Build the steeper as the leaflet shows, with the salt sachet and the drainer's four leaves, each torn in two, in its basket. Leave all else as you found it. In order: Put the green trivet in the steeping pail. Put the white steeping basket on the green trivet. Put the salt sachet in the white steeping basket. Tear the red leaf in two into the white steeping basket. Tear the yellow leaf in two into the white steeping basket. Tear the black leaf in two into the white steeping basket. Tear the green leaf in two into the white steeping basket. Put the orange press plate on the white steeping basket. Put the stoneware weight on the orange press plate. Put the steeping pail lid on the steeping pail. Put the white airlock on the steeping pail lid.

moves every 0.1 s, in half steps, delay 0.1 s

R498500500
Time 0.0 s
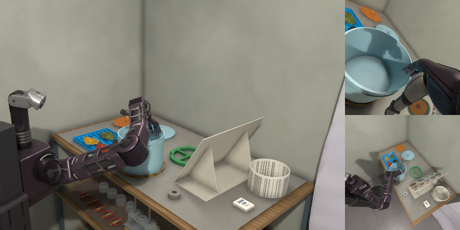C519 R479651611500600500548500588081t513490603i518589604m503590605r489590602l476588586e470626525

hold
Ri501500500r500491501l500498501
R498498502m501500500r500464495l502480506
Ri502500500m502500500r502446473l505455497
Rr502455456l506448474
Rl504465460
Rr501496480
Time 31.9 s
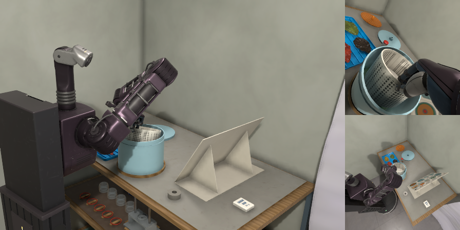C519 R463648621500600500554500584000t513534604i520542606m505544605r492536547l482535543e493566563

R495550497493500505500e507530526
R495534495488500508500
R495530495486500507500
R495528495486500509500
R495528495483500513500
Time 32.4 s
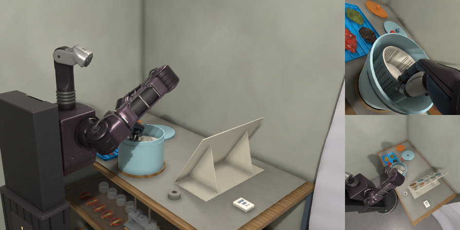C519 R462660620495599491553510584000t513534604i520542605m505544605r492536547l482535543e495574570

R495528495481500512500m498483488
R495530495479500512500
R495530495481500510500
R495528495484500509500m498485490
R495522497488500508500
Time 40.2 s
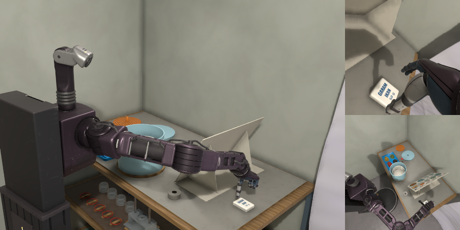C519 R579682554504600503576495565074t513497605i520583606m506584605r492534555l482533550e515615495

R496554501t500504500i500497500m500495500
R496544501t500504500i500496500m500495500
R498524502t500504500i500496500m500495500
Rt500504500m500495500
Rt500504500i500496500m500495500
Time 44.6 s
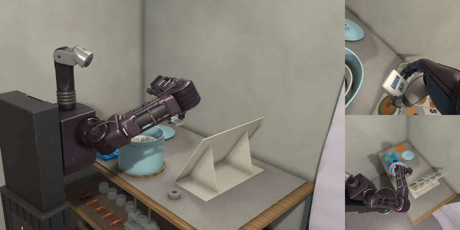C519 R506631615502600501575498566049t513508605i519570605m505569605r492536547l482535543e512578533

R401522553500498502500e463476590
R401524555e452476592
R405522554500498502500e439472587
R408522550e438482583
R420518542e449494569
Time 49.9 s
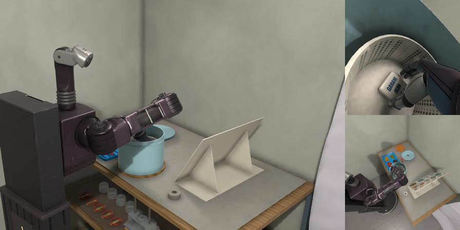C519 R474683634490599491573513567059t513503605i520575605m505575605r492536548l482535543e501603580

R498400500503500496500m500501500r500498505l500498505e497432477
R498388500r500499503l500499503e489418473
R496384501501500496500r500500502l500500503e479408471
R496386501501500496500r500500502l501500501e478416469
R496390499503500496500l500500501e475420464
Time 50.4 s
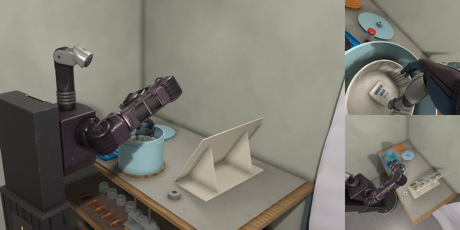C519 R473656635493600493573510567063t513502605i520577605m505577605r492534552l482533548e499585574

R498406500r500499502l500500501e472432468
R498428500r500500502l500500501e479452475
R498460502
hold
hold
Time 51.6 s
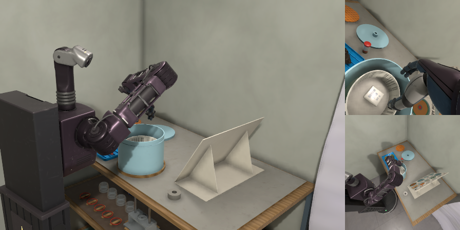C519 R473638635493600494574509567063t513502605i520577605m505577605r492534555l482533549e492570568

B493533498
B492541497
B491547497
B489554496
B488559496
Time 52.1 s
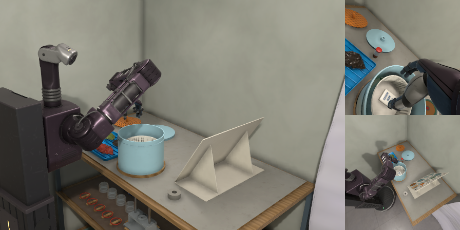C519 R457638643494600494574509567063t513502605i520577605m505577605r492534555l482533549e476570576

B488564496
B487567495
B486569495
B486571495
B486572495
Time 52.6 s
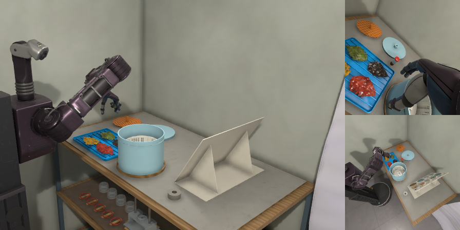C519 R427638658494600494575509565063t513502605i520577605m505577605r492534555l482533549e446570590

B487570495
B487567496
B488564496
B488560496
B489555496
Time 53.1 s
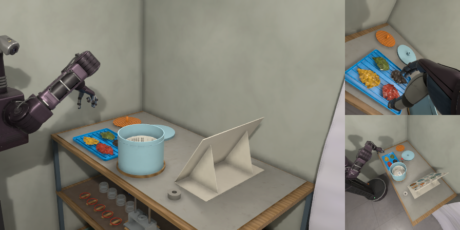C519 R396638675494600494576509564063t513502605i520577605m505577605r492534555l482533549e414570607

B490551496
B492544497
B493536498
B494528498
B496519499
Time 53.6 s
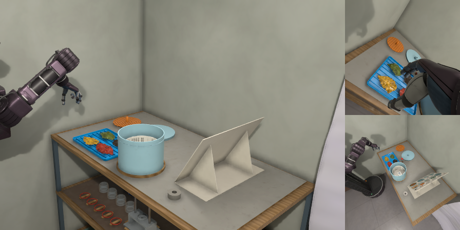C519 R375638688494600494577509563063t513502605i520577605m505577605r492534555l482533549e392570619

B498511499
hold
hold
hold
hold
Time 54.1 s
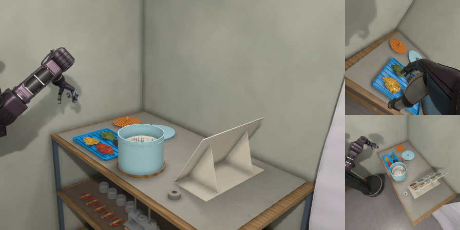C519 R371638690493600495577509563063t513502605i520577605m505577605r492534555l482533549e387570621

hold
R522510490
R552520476498498502500
R574528466
R582530462497498504500
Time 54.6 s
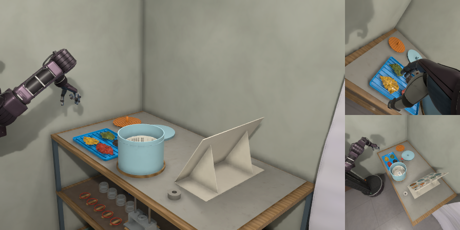C519 R376640688493600494577509563063t513502605i520577605m505577605r492534555l482533549e391572618

R586534461497498504500e544530444
R586534461498498502500e539528443
R586532461498498502500e538536445
R588532461498498502500e543552442
R588534461498496502500e539554443
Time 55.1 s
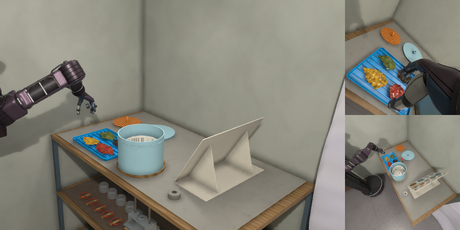C519 R398649677490599492575513564063t513502605i520577605m505577605r492534555l482533549e402581604

R588534461498498502500e534556446
R585532463498498502500e527554450
R581532464498498502500
R568526469498498502500
R550518476
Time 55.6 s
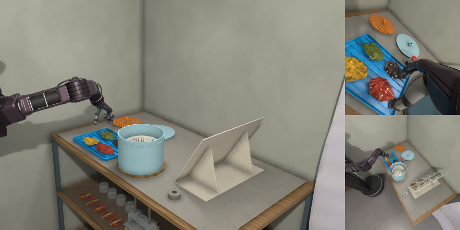C519 R422658667488599489573516566063t513502605i520577605m505577605r492534555l482533549e410594590

R527510487
R507502495500500500500
hold
hold
hold
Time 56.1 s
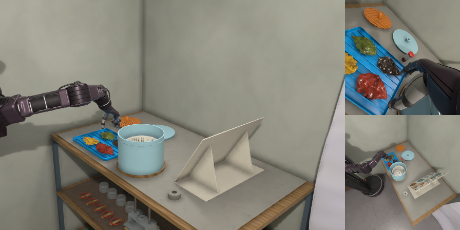C519 R429661664487598488573517566063t513502605i520577605m505577605r492534555l482533549e411597588

hold
Ri500501500m500499500
Rt500497500i499504500m500489497
Rt500493500i496508500m499470485
Rt500490499i494510499m500464469
Rt500491498i494508498m501472461
hold
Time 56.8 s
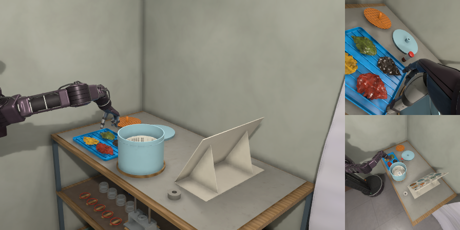C519 R429661664487598488573517566059t513494604i515587605m504544584r492534555l482533549e411597588

Rt500497499
hold
hold
hold
hold
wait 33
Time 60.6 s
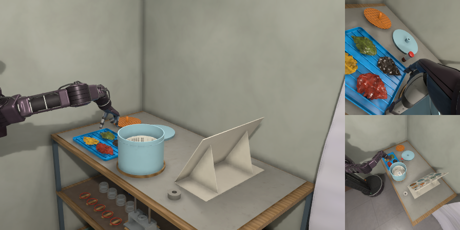C519 R429661664487598488573517566060t513490603i513587604m505537563r492534555l482533549e411597588

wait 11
R491514504503512496500
R484532509504526493500
R477546512504536489500e503518527
R477552512505542487500e503528533
R475554513507546487500
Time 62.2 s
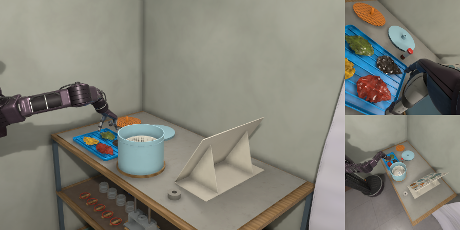C519 R426667665490599492583513554060t513490603i512588604m505537563r492534555l482533549e411599591

R475556513507546487500e496526556
R475560513505544487500e491522563
R478564510504540489500
R484562507504528493500
R491554504503514495500
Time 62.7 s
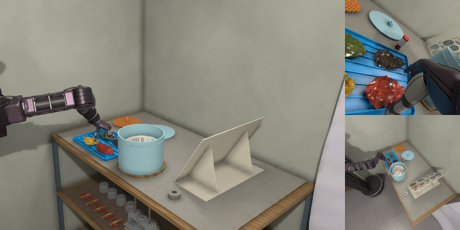C519 R421682669500600499598501518060t513490603i512588604m505537563r492534555l482533549e410607606

R496544501
R496536499
R496520499500500500500
R498506500
hold
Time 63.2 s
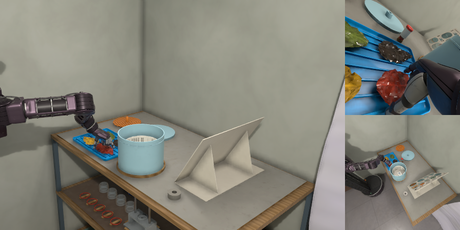C519 R420693669502600500599498512060t513490603i512588604m505537563r492534555l482533549e409614610

hold
hold
Rt500510501i500495501
hold
Rt500507501
Rt499506501i500496501m500500499r500500499
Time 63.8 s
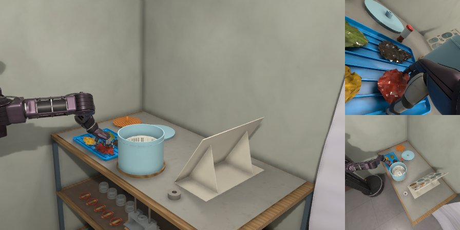C519 R420693669502600500599498512054t513495604i513585605m505537563r492534555l482533549e409614610

Rt499506502i500495502m500500497r500500497l501500498
hold
Rt500508502m500500497
Rt501507501m500500497r500500498l500500498
hold
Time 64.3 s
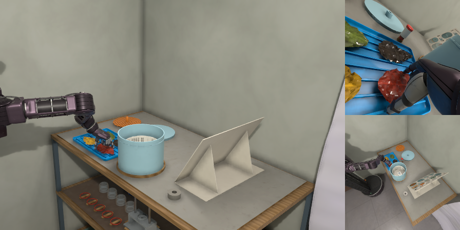C519 R420693669502600500599498512054t512495604i513586605m505537560r492534553l482533548e409614610

hold
R498474500
R498448500t500505501m500500499r500501499l500501499e503466486
R503422496e502450480
R507408495500498502500e502442472
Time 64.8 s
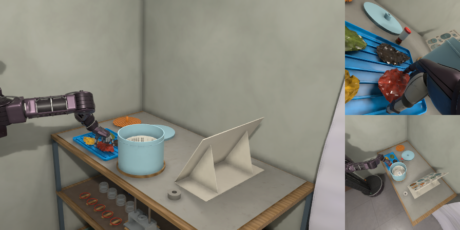C519 R420688669502600500599498512054t513495604i513586605m505537557r492534551l482533546e410611609

R516398491500496502500e496426469
R522392490500494500500i500493502e493424464
R527390487498494500500e493436456
R532392482498494500500e494452450
R547402473500490500500e498466440
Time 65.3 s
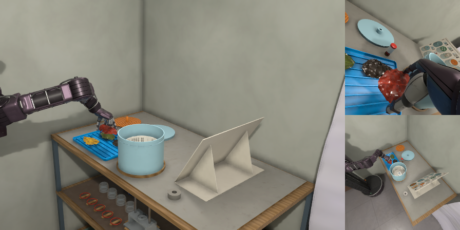C519 R425662667501600500599499516054t513494604i513585605m505537557r492535550l482534545e409594600

R561418462500486500500e500480431
R574444448500484500500
R584470438498482500500
R590490433498480500500
R590504433500480500500
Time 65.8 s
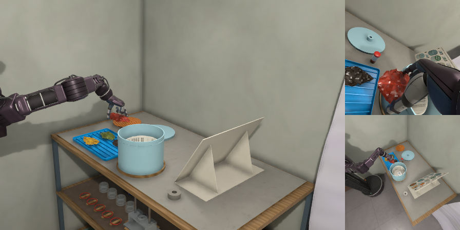C519 R442645656500600500596500528054t513494604i513585605m505537557r492535550l482534545e409591582

R588510432500480500500
R585518436500480500500
R568542449497484504500
R549572463497488505500
R526590483494494507500
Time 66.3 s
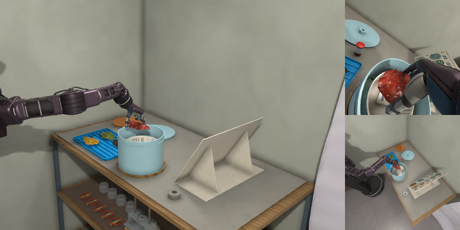C519 R465649639498600500590502544054t513494604i513585605m505537557r492535550l482534545e410600571

R509596496494498507500
R501594504496500507500
R501588504497500505500
R502578502497502505500e504528527
R500564502497500504500e506522530
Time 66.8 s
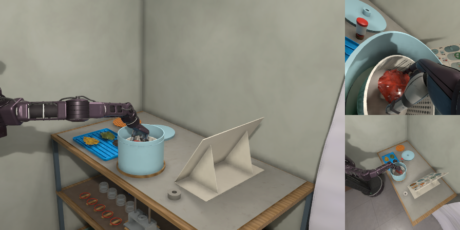C519 R469673637491600495588510547054t513494604i513585605m505537557r492535550l482534545e413609576

R500536502500500502500
hold
hold
hold
hold
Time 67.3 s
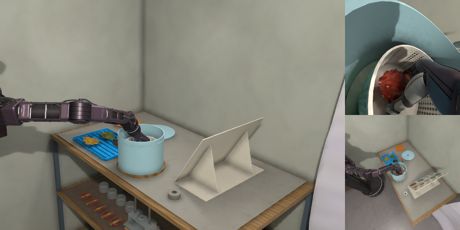C519 R469682637489599495588512546054t513494604i513585605m505537557r492535550l482534545e413612580

Rt500509502i500493502
Rt500514502i500487503m500500499r500500499
Rt500518502i500484503m500500498r500501498l500500499
Rl500500498
Rm500500498r500501498
Rt500510500m500501498r499501498l500501499
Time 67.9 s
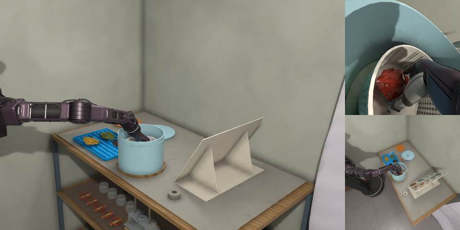C519 R469682637489599495588512546040t513504606i512575607m505537555r492536549l482534544e413612580

Rt500505500i500497500l500501499
Rt500493498i500506497m500500508r500498508l501498507
Rt500492499i500512498l501498507
Rt500491499i500515498
Rt500494500i500505499r500500502
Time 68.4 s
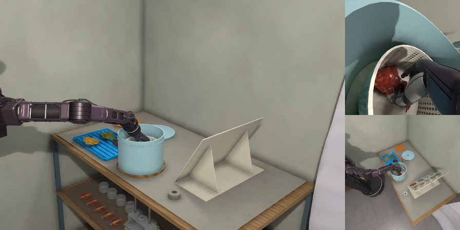C519 R469682637489599495588512546034t513508605i513573607m506537560r492534553l482533548e413612580

R496478499500500498500t500484498i500510497
R496448499501500496500i500508498e498490479
R496416499503500495500
R496400499504500493500
R496390501504500491500
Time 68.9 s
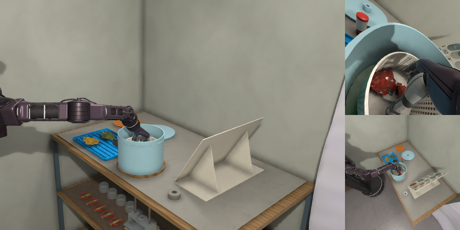C519 R469673637491600496588510546059t513491603i512589604m505537562r492534555l482533550e413610576

R494390501506500491500t500499500
R480404518504498493500
R458428542501494496500e496468509
R439454565498492500500e498468528
R429472577497492504500e500472541
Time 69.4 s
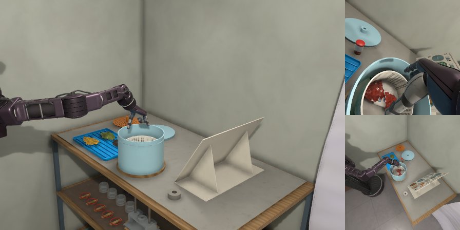C519 R465648641498600499588502548061t513489603i513589604m506537562r492534555l482533550e411602572

R424486578497492505500e500480547
R421494577496490507500e500482551
R419504575496490507500e497486553
R417512573497490505500e497490554
R417524566497490505500e497496553
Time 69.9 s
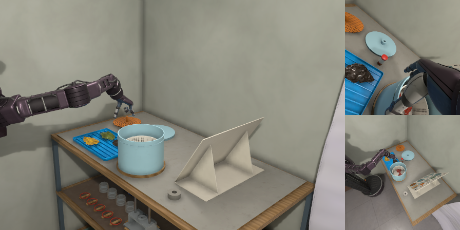C519 R446645661494600496583507555061t513489603i513589604m506537562r492534555l482533550e411596585

R416536560497490505500
R417546554497490505500
R416554550497492505500
R419556544497492505500
R420558542497492505500e491514555
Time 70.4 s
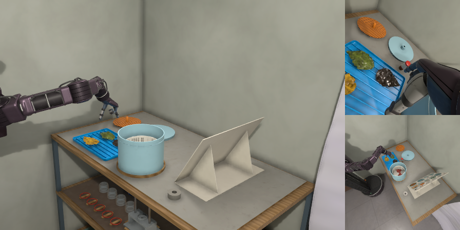C519 R425655677490599492578513561061t513489603i513589604m506537562r492534555l482533550e410597599

R429552538497492505500
R442540533497494504500
R463524521500496502500
R482510508
hold
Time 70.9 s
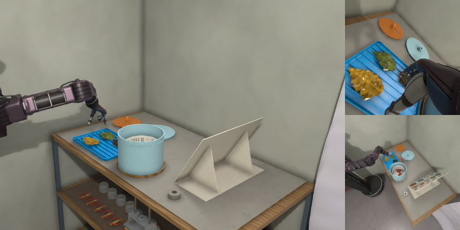C519 R409667686487599488574517565061t513489603i513589604m505537562r492534555l482533550e407601610

hold
R495502503500502500500
R481522514503516495500
R463544529506532489500
R451564541510542484500
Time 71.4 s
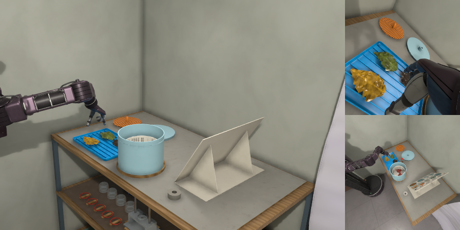C519 R407669687488599490577516562061t513489603i513589604m506537562r492534555l482533550e407602613

R448572544510546482500e457540591
R459574532509536486500e460546575
R474570519506522491500e471550549
R489560506e484542525
R494546501
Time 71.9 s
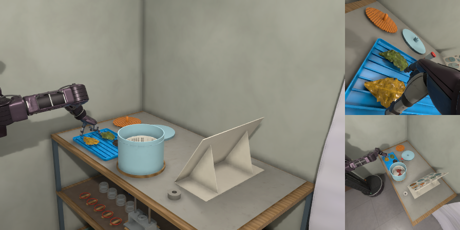C519 R397687696498600499594502535061t513489603i513589604m506537562r492534555l482533550e398612631

R496526499
R498508500500500500500
hold
hold
hold
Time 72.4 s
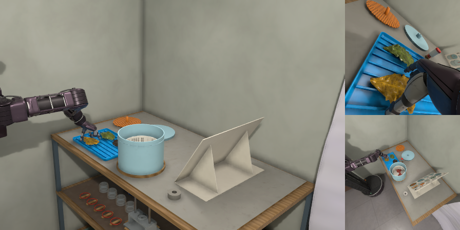C519 R397693696498600499594502534061t513489603i513589604m506537562r492534555l482533550e397617633

hold
R500500500500500502500t500510501i500496501
R504502503499500506500
R505502503i500492501
R505500503t500506500i500493500
R504500501500500498500t500507500i500493500
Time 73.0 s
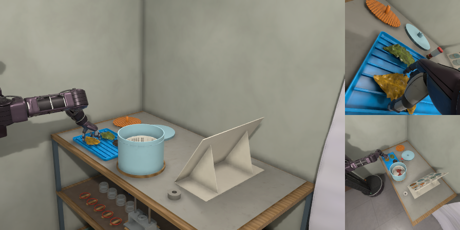C519 R398694697496600499594505534049t513499604i513583605m506537562r492534555l482533550e397617632

R502500500501502496500t500506501i500496501
Rt500509500i500493501m500500498r500500498l500500498
R498500500500500498500m500500497
Rr500500497l500500498
Rm500500497l500500498
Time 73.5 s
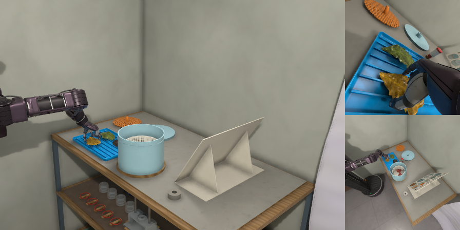C519 R399694697497600499594503534040t512504604i513577606m506537560r492534554l482533549e397617632

Rr500500498
Rm500500498r500500498l500500498
Rt500505500i500496500
Rt500502500i500499500m500500501r500500501l500500501
Rt500499500i500501500l500500501
Rt500497500i500503500
Rt500495500i500505500
Rt500485498i500510498m500500502r500500501l500500501
